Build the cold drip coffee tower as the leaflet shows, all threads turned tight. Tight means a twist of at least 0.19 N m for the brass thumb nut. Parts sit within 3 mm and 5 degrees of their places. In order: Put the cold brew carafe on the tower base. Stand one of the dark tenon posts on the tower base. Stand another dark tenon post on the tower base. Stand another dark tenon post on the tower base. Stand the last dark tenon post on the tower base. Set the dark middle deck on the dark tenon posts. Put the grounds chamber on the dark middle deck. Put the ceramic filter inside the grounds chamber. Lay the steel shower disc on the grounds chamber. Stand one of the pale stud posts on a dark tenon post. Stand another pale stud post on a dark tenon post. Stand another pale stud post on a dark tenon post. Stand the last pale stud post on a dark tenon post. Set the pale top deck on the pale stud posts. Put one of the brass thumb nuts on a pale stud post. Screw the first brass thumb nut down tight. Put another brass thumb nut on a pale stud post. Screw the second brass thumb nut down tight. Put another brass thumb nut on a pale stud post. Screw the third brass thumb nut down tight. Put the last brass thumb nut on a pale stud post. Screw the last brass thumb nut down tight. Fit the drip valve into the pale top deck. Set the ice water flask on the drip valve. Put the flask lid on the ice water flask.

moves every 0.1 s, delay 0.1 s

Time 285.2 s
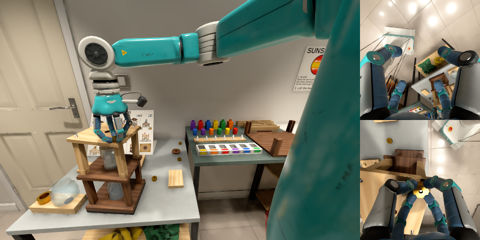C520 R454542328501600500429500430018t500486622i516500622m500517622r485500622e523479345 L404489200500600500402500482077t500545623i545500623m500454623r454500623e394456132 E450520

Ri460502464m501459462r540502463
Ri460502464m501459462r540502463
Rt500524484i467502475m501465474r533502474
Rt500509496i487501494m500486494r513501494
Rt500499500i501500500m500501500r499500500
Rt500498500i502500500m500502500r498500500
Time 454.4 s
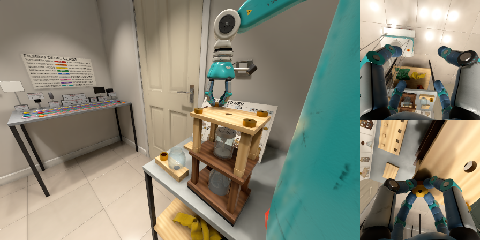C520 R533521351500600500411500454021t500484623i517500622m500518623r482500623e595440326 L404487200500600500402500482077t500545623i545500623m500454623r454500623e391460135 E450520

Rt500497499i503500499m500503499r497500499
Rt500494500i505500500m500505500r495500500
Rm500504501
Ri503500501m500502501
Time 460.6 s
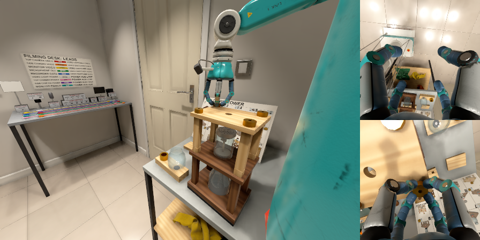C520 R533521351500600500543500590019t500485622i516500622m500517623r484500623e598445327 L404487200500600500402500482077t500545623i545500623m500454623r454500623e391460135 E450520

R501498499499559500500
R501499500500558500500
R501499500500559500500
R500499499499559501500
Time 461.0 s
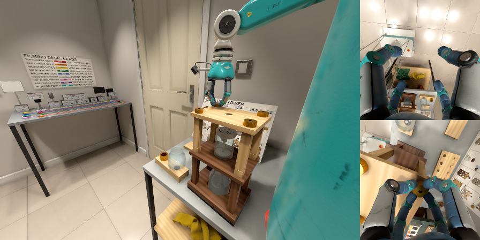C520 R533521351500600500597500525019t500485622i516500622m500517623r484500623e597444327 L404487200500600500402500482077t500545623i545500623m500454623r454500623e391460135 E450520

R500499499499559501500
R501499499500559500500
R501499499500559500500
R501499499499559500500
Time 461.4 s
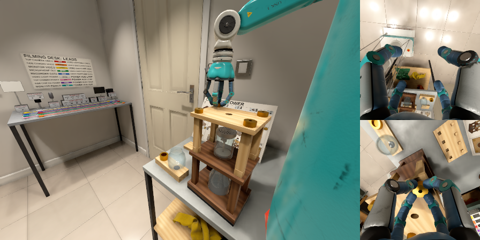C520 R533521351500600500582500442019t500485622i516500622m500517623r484500623e597443327 L404487200500600500402500482077t500545623i545500623m500454623r454500623e391460135 E450520

R500498499499559500500t500523484i467501475m499465474r534501474
R500498499499559500500t500526481i464501470m499462469r537501469
R501499499500559500500t500522485i469501477m499467476r533501476
R501499499500559500500i469501477m499467476r533501476
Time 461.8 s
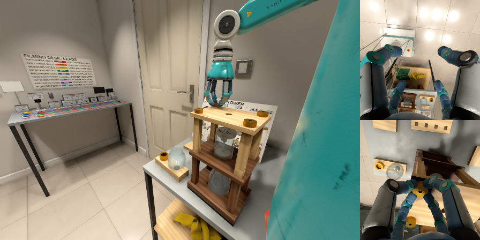C520 R533521351500600500509500400018t500485622i516500622m500517623r484500623e597443327 L404487200500600500402499482077t500545623i545500623m500454623r454500623e391460135 E450520

R500498499499559501500i469501477m499467476r533501476e500499499
R500498499499559501500i469501477m499467477r533501476
R500499500500555500500t500523484i467501475m499465474r534501474
R501498499500535500500t500522486i469501477m499467477r533501476
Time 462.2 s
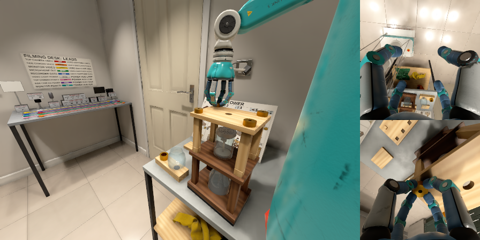C520 R533521351500600500429499429019t500485622i516500622m500517623r484500623e596441326 L404487200499600500402499482077t500545623i545500623m500454623r454500623e391460135 E450520

R501498499500513500500i469501477m499467477r533501476
Ri469501477m499467477r533501476
hold
hold
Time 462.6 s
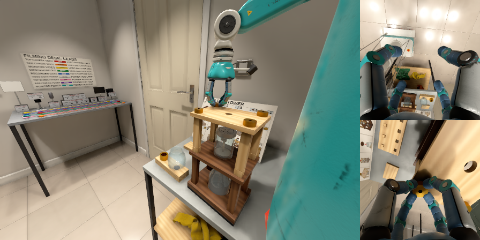C520 R533521351500600500411500455019t500485622i516500622m500517623r484500623e596441326 L404487200500600500402500482077t500545623i545500623m500454623r454500623e391460135 E450520

Ri469501477m499467477r533501476
Ri469501477m499467477r533501476
R500498499i469501477m499467477r533501476
Ri469501477m499467477r533501476
Ri469501477m499467477r533501476
Ri469501477m499467477r533501476
Ri469501477m499467477r533501476
Rt500512494i482501490m499481490r519501490
Rt500499500i499500500m500499500r501500500
Rt500499500i501500500m500501500r499500500
Rt500498500i502500500m500502500r498500500
Rt500497499i503500499m500503499r497500499
Rt500495499i506500499m500505499r495500499
Rt500495500i505500500m500505500r495500500
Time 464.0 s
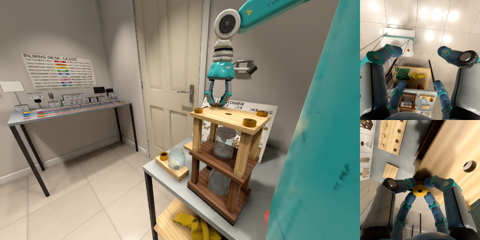C520 R533521351500600500411500454025t500482623i518500623m500520623r480500623e596441326 L404487200500600500402500482077t500545623i545500623m500454623r454500623e391460135 E450520

Rm500503501
R500498500500487500500r499500501
R500498500500464500500
R501499500501447500500
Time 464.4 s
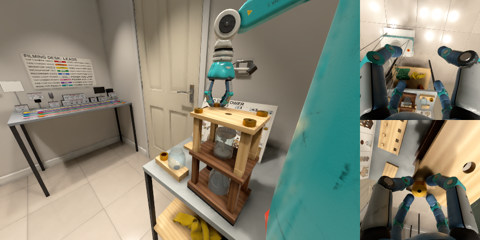C520 R533521351500600500415500448034t500477623i523500623m500524623r476500623e596441326 L404487200500600500402500482077t500545623i545500623m500454623r454500623e391460135 E450520

R501499500501442500500
R500499499501441500500
R500499499501441500500
R501499499501441499500
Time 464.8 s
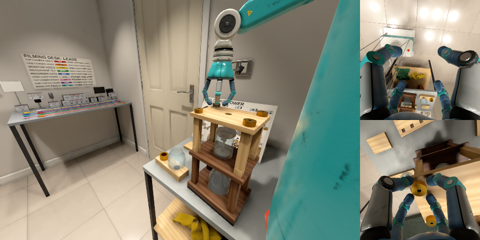C520 R533521351500600500479500402034t500477623i523500623m500524624r476500624e597442326 L404487200500600500402500482077t500545623i545500623m500454623r454500623e391460135 E450520

R500499500501441499500
R500499500500441500500
R501499500500442500500
R501499500501442500500
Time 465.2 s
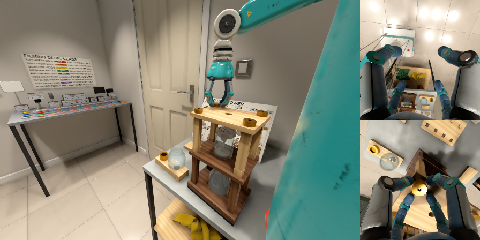C520 R533521351500600500562500422034t500477623i523500623m500524624r476500624e597444327 L404487200500600500402500482077t500545623i545500623m500454623r454500623e391460135 E450520

R500499499501441500500
R500499499501441500500
R500499500501441500500
R501499500501441500500
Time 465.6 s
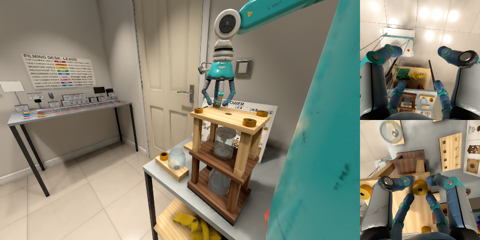C520 R533521351500600500600500496034t500477623i523500623m500524624r476500624e598444327 L404487200500600500402500482077t500545623i545500623m500454623r454500623e391460135 E450520

R501499500500441500500
R500498499500441499500
R500498499501441500500
R501499500501441500500
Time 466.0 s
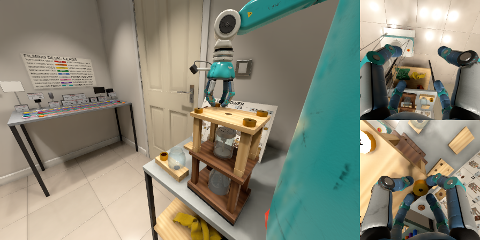C520 R533521351500600500567500574034t500477623i523500623m500524624r476500624e598445327 L404487200500600500402500482077t500545623i545500623m500454623r454500623e391460135 E450520

R501499500501441500500
R500499500501441500500
R500499500501441500500
R500499499500441499500
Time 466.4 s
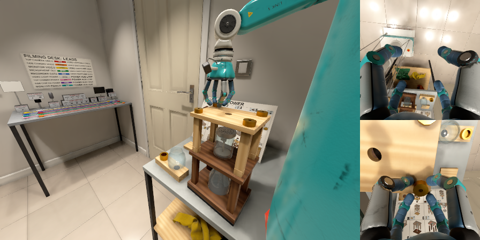C520 R533521351500600500486500599034t500477623i523500623m500524624r476500624e598445327 L404487200500600500402500482077t500545623i545500623m500454623r454500623e391460135 E450520

R501499499500441499500
R501499500501454500500
R501499500501477500500
R500498499500494500500
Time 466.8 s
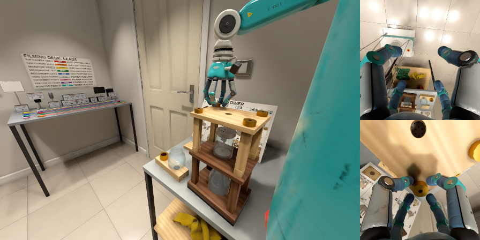C520 R533521351500600500419500559034t500477623i523500623m500524624r476500624e598445327 L404487200500600500402500482077t500545623i545500623m500454623r454500623e391460135 E450520

hold
hold
R501499500t500504500i496500500m500494499r506500499
hold
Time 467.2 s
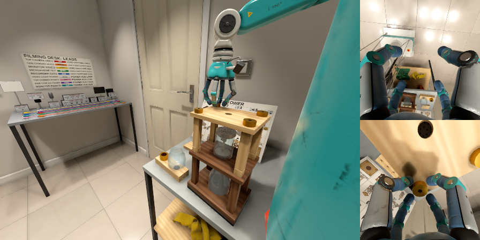C520 R533521351500600500416500554034t500477623i523500623m500524624r477500624e598445327 L404487200500600500402500482077t500545623i545500623m500454623r454500623e391460135 E450520

Rt500504500i496500500r506500499
Rt500504500i496500500m500495500r505500500
Rt500504500i496500500m500501500r499500500
Rt500504500i496500500m500501500r499500500
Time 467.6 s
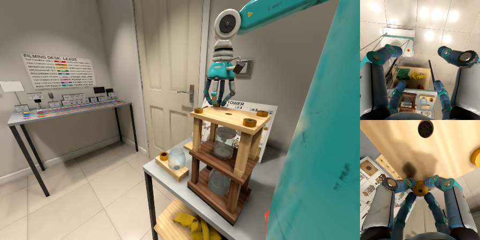C520 R533521351500600500416500554023t500482623i519500623m500519623r482500623e598445327 L404487200500600500402500482077t500545623i545500623m500454623r454500623e391460135 E450520

Rt500505498i492500497m500491496r509500496
Rt500516490i476500485m500472484r528500484
Rt500523485i468500476m500464475r535500476
Rt500522485m500466476
R500499499500513500500t500521486m500467477r532500477
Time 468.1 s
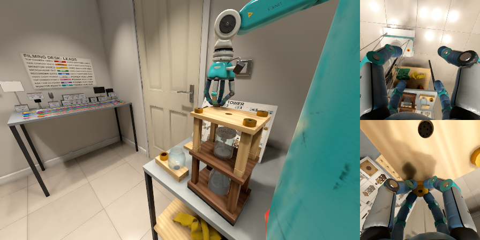C520 R533521351500600500416500554019t500485622i516500622m500517622r484500622e598445327 L404487200500600500402500482077t500545623i545500623m500454623r454500623e391460135 E450520

R500499499500536500500
R501498499499552500500
R501498500499558500500
R500498500500559500500
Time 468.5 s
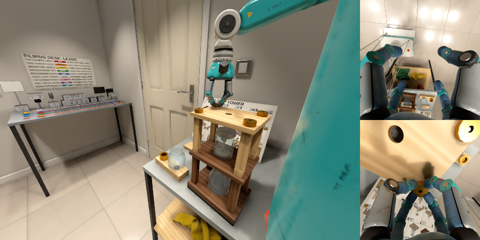C520 R533521351500600500457500590019t500485622i516500622m500517622r484500622e598445327 L404487200500600500402500482077t500545623i545500623m500454623r454500623e391460135 E450520

R500498500500559501500
R501499499499559501500t500522485i468501476m500466475r533500475
R501498499499559500500t500521486i469501478m500467477r532500477
R500498500499559500500i469501478
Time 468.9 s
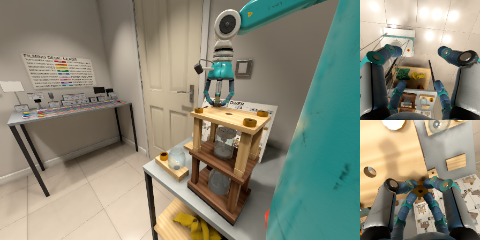C520 R533521351500600500542500591019t500485622i516500622m500517622r484500622e598445327 L404487200500600500402500482077t500545623i545500623m500454623r454500623e391460135 E450520

R500499500500559500500i469501478
R501499499500559500500
R501498499499558501500
R501498499499559501500
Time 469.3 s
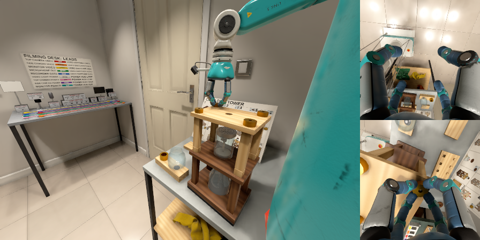C520 R533521351500600500597500526019t500485622i516500622m500517622r484500622e598445327 L404487200500600500402500482077t500545623i545500623m500454623r454500623e391460135 E450520

R501499499500559500500
R500499499500559500500
R500499499499559500500
R500499499499558501500i469501477m501468477r532501477
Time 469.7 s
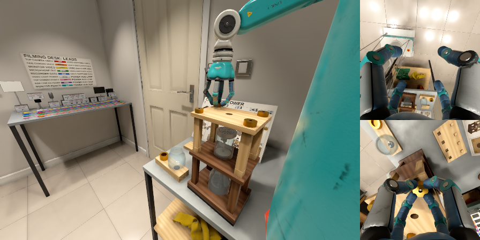C520 R533521351500600500582500443019t500485622i516500622m500517622r484500622e597444327 L404487200500600500402500482077t500545623i545500623m500454623r454500623e391460135 E450520

R501499499500559501500i469501477m501468477r532501477
R501498499500559500500i469501477m501468477r532501477
R501498499499558500500t500522485i468501476m501466475r533501475
R500499499499559500500i469501476m501467476r533501476
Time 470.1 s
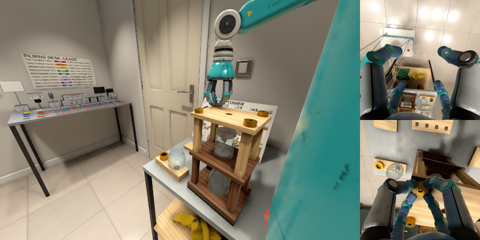C520 R533521351500600500510500401019t500485622i516500622m500517622r484500622e597442327 L404487200500600500402500482077t500545623i545500623m500454623r454500623e391460135 E450520

R500499499499560500500t500521486i469501478m501468477r532501477
R500499499500559500500t500522485i468501476m501466475r533501475
R501498499500559500500t500521486i470501478m501468477r532501477
R501498499500546501500i470501478m501468477r532501477e500498499
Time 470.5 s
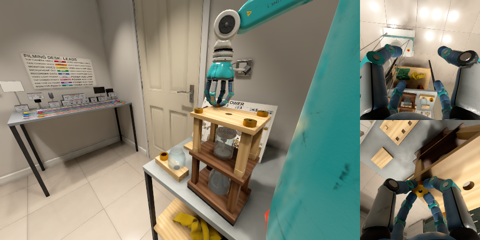C520 R533521351500600500430500429019t500485622i516500622m500517622r484500622e596442326 L404487200500600500402499482077t500545623i545500623m500454623r454500623e391460135 E450520

R501498500500523500500t500522485i468501476m501466475r534501475
Rt500521486i469501477m501467476r533501476
Ri470501478m501468477r532501477
R500498499i470501478m501468477r532501477
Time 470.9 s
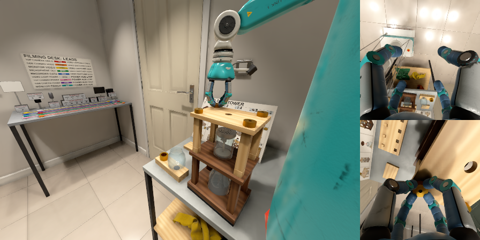C520 R533521351500600500411501454019t500485622i516500622m500517622r484500622e596442326 L404488200500600500402500482077t500545623i545500623m500454623r454500623e391460135 E450520

Rt500511494i483501491m501482491r518501491
Rt500501500i499500500m500499500r501500500
Rt500499500i501500500m500501500r499500500
Rt500498500i502500500m500502500r498500500
Rt500497499i503500499m500503499r497500499
Rt500497499i503500499m500503499r497500499
Ri503500500
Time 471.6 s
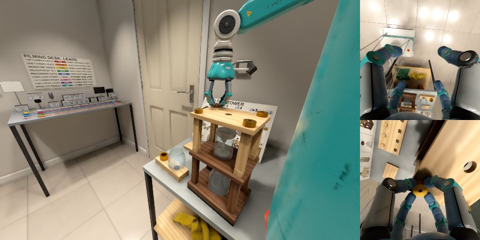C520 R533521351500600500411501453025t500482622i518500622m500520623r480500623e596442327 L404487200500600500402500482077t500545623i545500623m500454623r454500623e391460135 E450520

Rt500498500r498500500
R500499500500487500500t500498501i502500501m500501501r498500501
R500499500500464500500t500497501i502500501m500501501
R501499500500447500500i502500501m500501501
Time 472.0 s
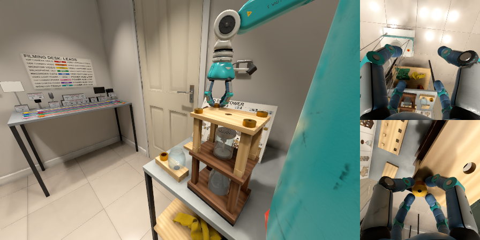C520 R533521351500600500415500447030t500479622i521500622m500522622r478500623e596442327 L404487200500600500402500482077t500545623i545500623m500454623r454500623e391460135 E450520

R501499499501442500500r499500500
R500499499501441500500
R500499500501441500500i501500500
R501499500500441500500
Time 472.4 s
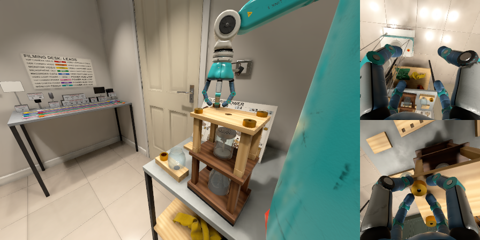C520 R533521351500600500480500402033t500477623i523500623m500523623r477500623e597443327 L404487200500600500402500482077t500545623i545500623m500454623r454500623e391460135 E450520

R501499500501441500500
R501499499501441500500
R500498499501441500500
R500499500501441500500
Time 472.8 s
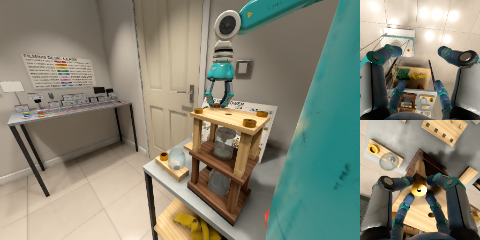C520 R533521351500600500563500422033t500477623i523500623m500523623r477500623e597444327 L404487200500600500402500482077t500545623i545500623m500454623r454500623e391460135 E450520

R501499500501442500500
R500499500501441500500
R500499499501441499500
R501499499501441499500
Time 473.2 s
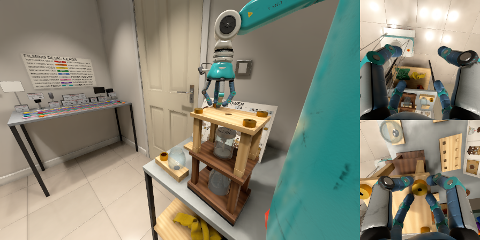C520 R533521351500600500600500498033t500477623i524500623m500523623r477500623e598444327 L404487200500600500402500482077t500545623i545500623m500454623r454500623e391460135 E450520

R501499500500441500500
R500498500500441500500
R500499500501441500500
R501499500501442500500
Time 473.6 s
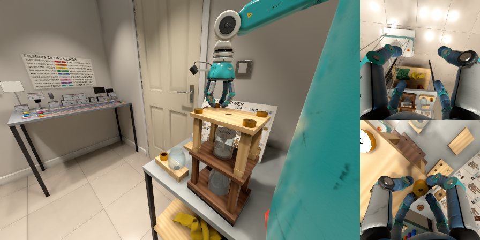C520 R533521351500600500565500576033t500477623i524500623m500523623r477500623e598445327 L404487200500600500402500482077t500545623i545500623m500454623r454500623e391460135 E450520

R501499499501441500500
R500498499501441500500
R500498500501441499500
R500499500500441499500
